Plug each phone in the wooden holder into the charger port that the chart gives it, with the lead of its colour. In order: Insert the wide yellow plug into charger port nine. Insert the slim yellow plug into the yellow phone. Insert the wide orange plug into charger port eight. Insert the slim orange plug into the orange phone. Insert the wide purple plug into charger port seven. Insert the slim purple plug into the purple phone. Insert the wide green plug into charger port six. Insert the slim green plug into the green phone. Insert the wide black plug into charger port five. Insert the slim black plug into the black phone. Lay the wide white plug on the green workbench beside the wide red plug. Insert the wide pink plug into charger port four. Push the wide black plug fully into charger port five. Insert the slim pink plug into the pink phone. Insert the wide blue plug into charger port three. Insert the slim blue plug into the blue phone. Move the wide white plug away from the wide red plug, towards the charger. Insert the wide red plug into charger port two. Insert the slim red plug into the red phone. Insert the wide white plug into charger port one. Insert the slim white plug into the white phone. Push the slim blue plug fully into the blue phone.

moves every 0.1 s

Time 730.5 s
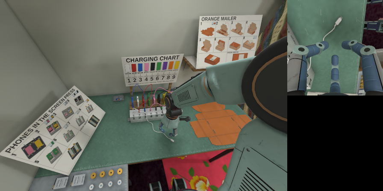C545 R540648322503600495456497410033t500476646i521513647m479512647e547516272

R525535494501469501500
R510534498500477500500
R502528500500487499500
R500520500
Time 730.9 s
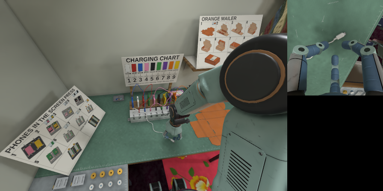C545 R544661321504600496483497402033t500476646i521513647m479512647e547521282

R500510500
hold
hold
Rt500504501i503502499m503498500
hold
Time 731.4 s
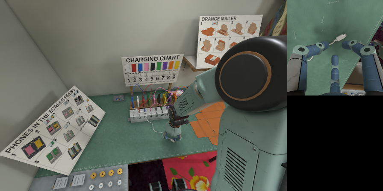C545 R544662321504600497483497402032t500477647i522513647m479512647e547522285

Rt500504501i504502500m503498501
Rt500506499i505502500m503499500
Rt500505499i505503500m504498500
Ri504502500m504498499
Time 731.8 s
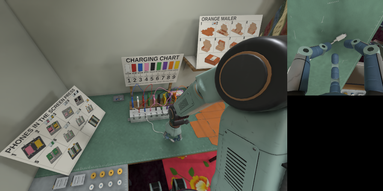C545 R544662321504600497482497402029t500483647i527516646m483510647e547522284

Rm504498499
hold
hold
hold
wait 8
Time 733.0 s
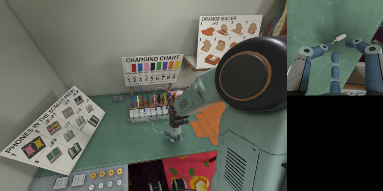C545 R544662321504600497482497402027t500484646i529517646m486508646e547522284

R500507501500501500500
R500514503499501499500
R501516503
R501514501
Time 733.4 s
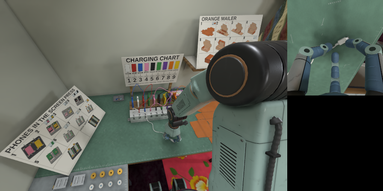C545 R545668322505600495482496402027t500484646i529517646m486508646e546525289

R500510500
R500507499
R501504499
R502502499
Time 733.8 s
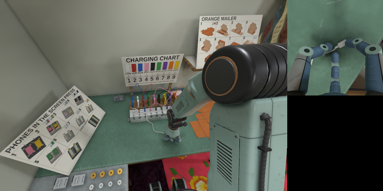C545 R545670322505600496481496402027t500484646i528516646m486508646e546527292

R502502498
R502502498
hold
hold
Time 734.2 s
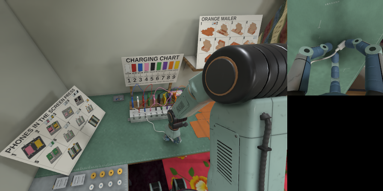C545 R545670321505600496481497402026t500484646i528516646m486508646e546527292

R500501500
hold
hold
hold
R501501499
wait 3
R501501499t500505500i497498501m504498500
R502501498
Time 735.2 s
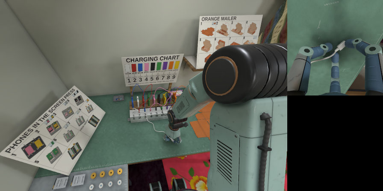C545 R546671321505600496481497402025t500485646i528516646m487508646e546527292

R503501498t500505500m504498500
R503501498t500505500i497498501m504498500
R502501498t500505500i497498501m504498500
R502501498t500499500i497498501m504497500
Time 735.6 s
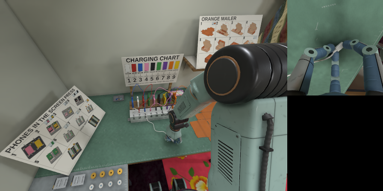C545 R547671320505600496481497402015t500490647i523514646m491506647e547527292

R502500498t500499500i497498501m500499500
R502500498t500500499i496498500m500500499
R502498498i495497500
R501496499i495497500
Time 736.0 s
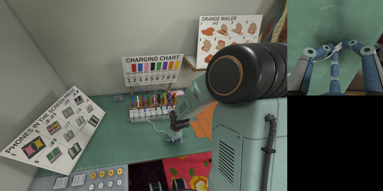C545 R547670319505600496481497402014t500489647i521512647m491504647e547526291

R500493499t500504498i496498498m505498498
R500490500t500507497i493496496m509495496
R500486500t500508496i492495495m510495495
R500486500i489494495m509495495
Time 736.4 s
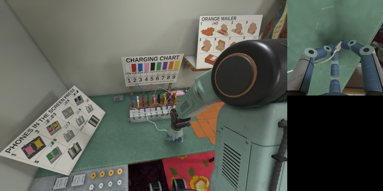C545 R548666319505600496482497402010t500492646i520512647m493503646e548523287

R500491500t500507496i488494494m509496495
Rt500508496i487493494m510495494
Rt500508496m512495493
Ri486493493
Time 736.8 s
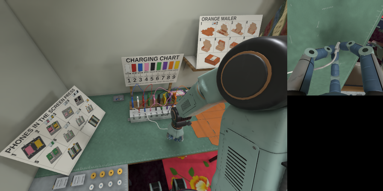C545 R548663319505600496481497402006t500494645i517509645m494503645e548522285

Rt500508496m512493493
hold
hold
hold
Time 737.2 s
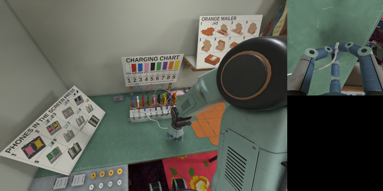C545 R548663319505600496482497402003t500494645i513508644m495504646e548522285

Rm512492492
hold
hold
R500497500
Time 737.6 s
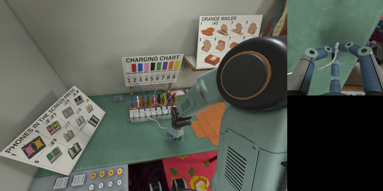C545 R548663319505600496482497402003t500494645i513508644m495504645e548522285

R500495500500502500500t500513493i487492493m517489488
R495496500502511499500t500514492i486491492m519488486
R489498501503522497500
R483498502504533496500t500515491i486491491
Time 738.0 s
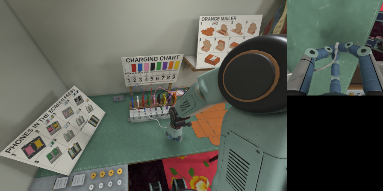C545 R545662319506600497465500406001t500494645i513508644m495504645e547521283

R480497502506541496500
R478498502507544497500
R478499503508545497500
R478500504508545497500
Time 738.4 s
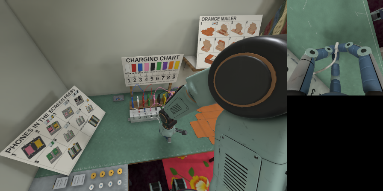C545 R538661320511599501421510439001t500494645i513508644m495504645e542521282

R478502504509545498500
R478504504510546499500
R479505504511546499500
R479506505512546500500
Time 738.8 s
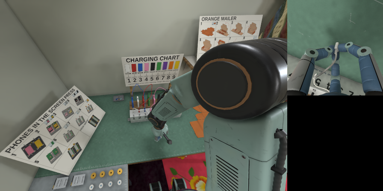C545 R527662323519598506402518512001t500494645i513508644m495504645e535523284

R479507506512544500500
R481508506510536500500
R483507506508526501500
R485506505504514501500
